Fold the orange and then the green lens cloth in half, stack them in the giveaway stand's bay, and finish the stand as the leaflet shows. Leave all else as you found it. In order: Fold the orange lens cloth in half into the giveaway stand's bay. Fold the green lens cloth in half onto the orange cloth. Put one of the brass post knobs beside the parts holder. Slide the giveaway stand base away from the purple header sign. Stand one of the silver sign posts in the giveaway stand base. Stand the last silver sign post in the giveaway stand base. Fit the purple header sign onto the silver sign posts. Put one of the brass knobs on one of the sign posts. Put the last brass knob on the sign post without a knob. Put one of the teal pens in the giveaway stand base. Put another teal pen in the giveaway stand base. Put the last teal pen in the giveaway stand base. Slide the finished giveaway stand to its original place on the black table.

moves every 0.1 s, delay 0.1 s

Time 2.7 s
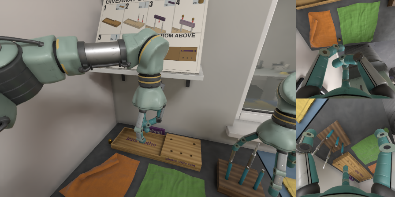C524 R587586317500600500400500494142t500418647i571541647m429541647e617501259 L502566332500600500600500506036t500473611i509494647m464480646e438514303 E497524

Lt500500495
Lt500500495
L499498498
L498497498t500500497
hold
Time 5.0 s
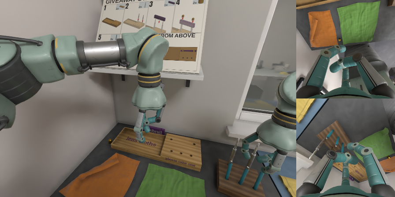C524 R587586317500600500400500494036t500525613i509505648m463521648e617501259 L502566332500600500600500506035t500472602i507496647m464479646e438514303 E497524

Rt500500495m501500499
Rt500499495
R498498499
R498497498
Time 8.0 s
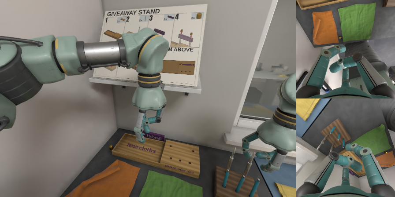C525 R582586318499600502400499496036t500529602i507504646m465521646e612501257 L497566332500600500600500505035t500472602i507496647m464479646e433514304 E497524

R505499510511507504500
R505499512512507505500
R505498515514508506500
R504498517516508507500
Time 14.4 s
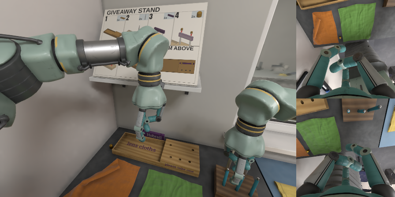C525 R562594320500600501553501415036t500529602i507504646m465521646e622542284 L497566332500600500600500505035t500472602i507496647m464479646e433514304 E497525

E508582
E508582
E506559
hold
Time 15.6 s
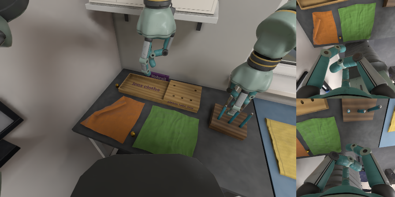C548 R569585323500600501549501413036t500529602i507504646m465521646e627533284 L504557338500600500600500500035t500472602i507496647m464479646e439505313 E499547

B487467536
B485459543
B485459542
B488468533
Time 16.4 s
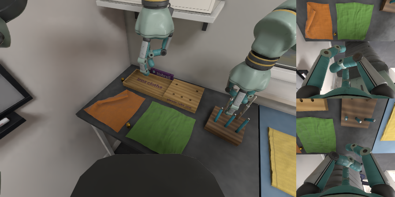C547 R566583322500600501549501413036t500529602i507504646m465521646e623531284 L501555337500600500600500500035t500472602i507496647m464479646e435503311 E499547

hold
hold
hold
R499499499
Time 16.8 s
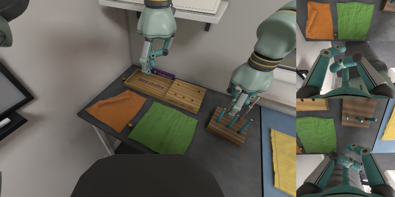C548 R573584316500600501549501413036t500529602i507504646m465521646e631532278 L508556331500600500600500501035t500472602i507496647m464479646e443504305 E499547

hold
hold
hold
hold
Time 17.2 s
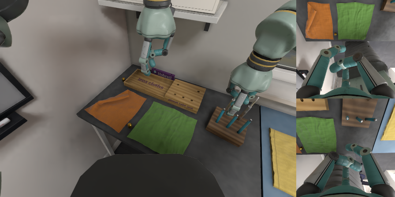C548 R572584316501600501549500413036t500529602i507504646m465521646e631532278 L507556331500600500600500501035t500472602i507496647m464479646e442504305 E499547

hold
R493501502500503501500 L497503502501500500500
R484504506500506503500 L493509507502500500500
R470509511500511505500 L486520515504500501500
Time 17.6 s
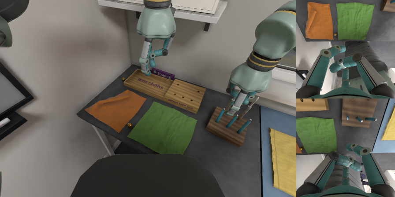C548 R571584317500600501548501412036t500529602i507504646m465521646e630532279 L507556332500600500600500501035t500472602i507496647m464479646e442504305 E499547

R460513516500516507500 L481528522505500501500
R452516519500519508500 L478535527506500502500
R447518522500521509500 L477539530507500502500
R444520523500523510500 L476540530508500502500
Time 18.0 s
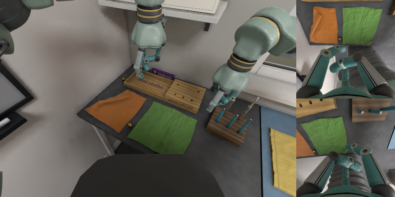C548 R559589322493600501532503405036t500529602i507504646m465521646e625535287 L501566339498600506600502501035t500472602i507496647m464479646e438508308 E499547

R441521524501524511500 L476540530508500502500
R440521524501525512500 L475541531508500502500
R439521524501525512500 L474543533508500502500
R439521524500525512500 L473545534509500502500
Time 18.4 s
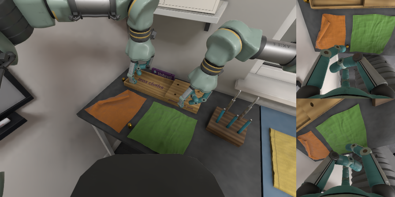C548 R540596331481598505505506400036t500529602i507504646m465521646e616543298 L494580350496599514600504502035t500472602i507496647m464479646e433516310 E499547

R438522524500525511500 L473546535509500502500
R438522524500526511500 L473545535509500502500
R438522524500525511500 L474545534508500502500
R440523524500524511500 L474544534508500502500
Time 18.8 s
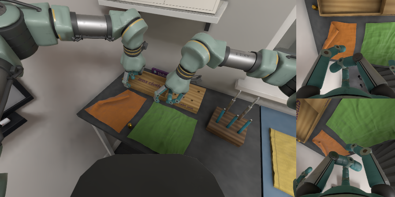C548 R519604339472595511476504403036t500529602i507504646m465521646e603553308 L485595362494597524600506502035t500472602i507496647m464479646e429525313 E499547

R441525524501521510500 L474545534508500502500
R444531523501516508500 L474547534507500502500
R447536521501511505500 L474548534
R451540519 L475547532503500501500
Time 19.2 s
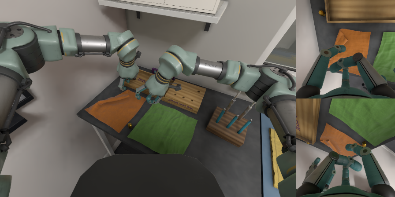C548 R500613347465592518454500411036t500529602i507504646m465521646e589563314 L477610374491595531600508503035t500472602i507496647m465479646e427536315 E499547

R455540517 L478543529
R464533514 L483533521
R474524510 L488522514
R486513505 L494511507
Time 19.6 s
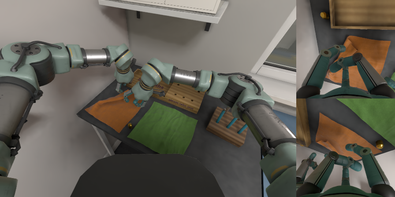C548 R486625353465592519452500413036t500529602i507504646m465521646e574572316 L470624383491594532600509503035t500472602i507496647m465479646e427547316 E499547

hold
hold
hold
hold
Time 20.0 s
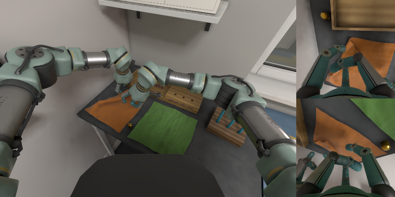C548 R484628354465591520452500413036t500529602i507504646m465521646e570574317 L469626385491594533600509503035t500472602i507496647m465479646e428550317 E499547

hold
hold
R502499499 L501498499
L502498499
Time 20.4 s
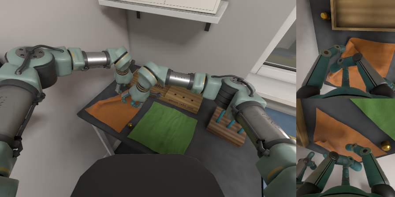C548 R484628354465591520452500413036t500529602i507504646m465521646e570574317 L469626385491594533600509503035t500472602i507496647m465479646e428550317 E499547

hold
hold
hold
R500498499
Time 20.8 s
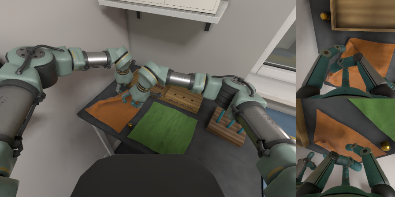C548 R484628354465591520452500413036t500529602i507504646m465521646e570575317 L470626385491594533600509503035t500472602i507496647m465479646e428550317 E499547

hold
R500502499 L500502498
R500510499 L499509498
R499517498 L499516497
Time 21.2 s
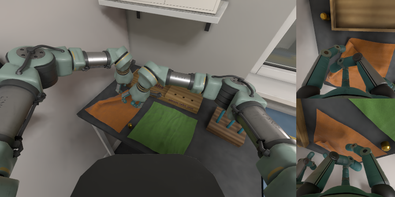C548 R484628355465591520452500413036t500529602i507504646m465521646e570575317 L470627385491594533600509503035t500472602i507496647m465479646e428550317 E499547

R499522498 L499520497
R499520498 L499519498
R500516499 L500514498
R500509499 L500508499
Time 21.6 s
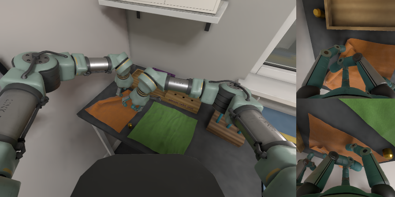C548 R484635354465591520452500413036t500529602i507504646m465521646e569579316 L469633385491594533600509503035t500472602i507496647m465479646e428554317 E499547

hold
hold
hold
hold
hold
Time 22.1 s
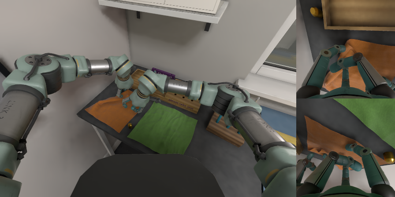C548 R483637354465591520452500413036t500529602i507504646m465521646e569580315 L469635385491594533600509503035t500472602i507496647m465479646e429555317 E499547

R501499499 L500499499
R501500499 L499500500
L496500503
L493500507
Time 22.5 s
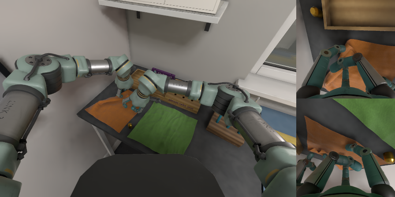C548 R484637354465591520452500413035t500529602i506504646m465521646e569580315 L469635385491594533600509503035t500472602i507496647m464480646e429556317 E499547

L490500510
L489501512
L489501512
L489501513
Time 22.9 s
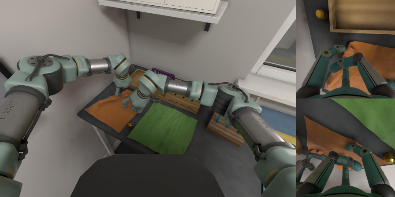C548 R484638354465591520452500413035t500529602i506504646m465521646e569581315 L466635388491594532600509503035t500472602i507496647m464481646e429556317 E499547

L488501514501500500500
L487501514
L486501515
L486501515
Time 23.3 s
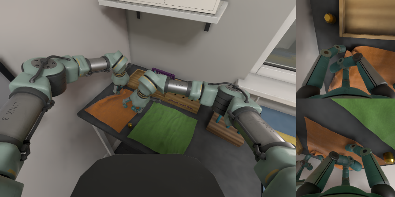C548 R484638355465591520452500413035t500529602i506504646m465521646e569581315 L462635393491594532600509503035t500472602i507496647m465481646e431558317 E499547

L486501516m499497502
L485500516m499495502
L485501516m499493503
L484501516m500491502
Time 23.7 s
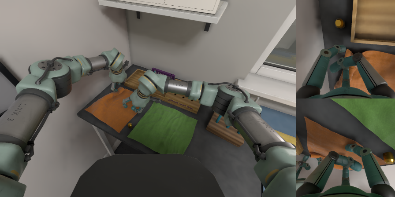C548 R484638355465591520451500413035t500529602i506504646m465521646e569581315 L458635399491594532600509503035t500472602i507496647m464481647e434560318 E499547

L486502515m500490501
L487502513m501491500
L492502507m500494500
Lm499499499
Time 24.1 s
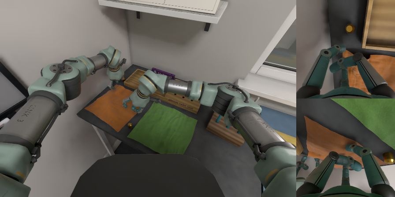C548 R484638355465591520452500413035t500529602i506504646m465521646e569581315 L454635404491594532600509503037t500472602i507496647m465475647e440563318 E499547

Lm499504499
L498501499m499508498
Lm499511499
Lm499512500
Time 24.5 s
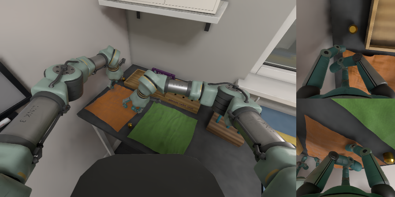C548 R484638355465591520452500413035t500529602i506504646m465521646e569581315 L453636404490594532600509503036t500472602i507496647m464478645e441564318 E499547

Lm500511501
R500498500 L502499497m500508503
R500495500 L503496497m500503504
R500490500 L502492496m500499504
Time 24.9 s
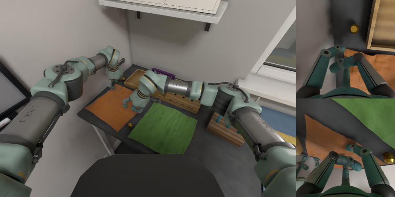C548 R484638355465591520452500413035t500529602i506504646m465521646e569581315 L453635404490594533600509503034t500472602i507496647m464484647e441564318 E499547

R500484500500497499500 L501486494499500499500m500494502
R500480500500492496500 L499481490497500499500m500491499
R500481501500483492500 L496481484494501498500m500495497
R500484502499475488500 L493485479492502497500m499500497
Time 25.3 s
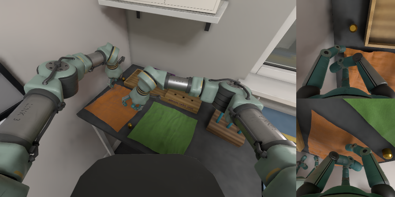C548 R484633355466592518456501410035t500529602i506504646m465521646e569577316 L453631403491595531600509503036t500472602i507496647m465477649e438561318 E499547

R500488504499468485500 L491491476489503497500
R500491505499465484500 L491493474488503497500
R500492505500463483500 L491495473487503497500m500501500
R500493505500462483500 L491495472487503496500
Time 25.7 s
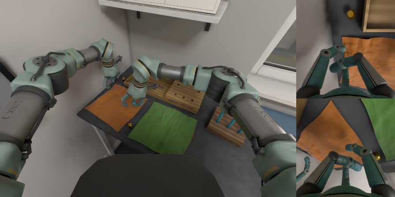C548 R484630356477597507490505401035t500529602i506504646m465521646e561567319 L450629396495598520600506499036t500472602i507496647m464479647e433557317 E499547

R500492504500463483500 L491495472487504496500
R500493504500466484500 L491495473489503497500
R501494503500473487500 L493496478491503498500
R501495502500481491500 L495497483493502498500
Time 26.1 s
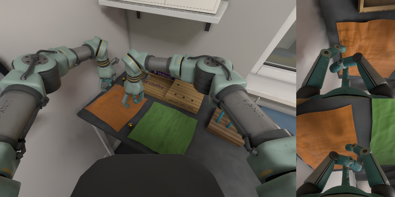C548 R484628358494600501531503405035t500529602i506504646m465521646e548558320 L447628387499600506600501495036t500472602i507496647m464479647e428555316 E499547

R501497500500489495500
R501498499
hold
hold
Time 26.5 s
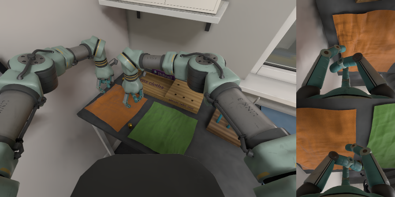C548 R485628358500600501543500410035t500529602i506504646m465521646e543556319 L447628384501600502600499493035t500472602i507496647m464479647e426554316 E499547

hold
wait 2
L501499497
R502499498 L501499496
hold
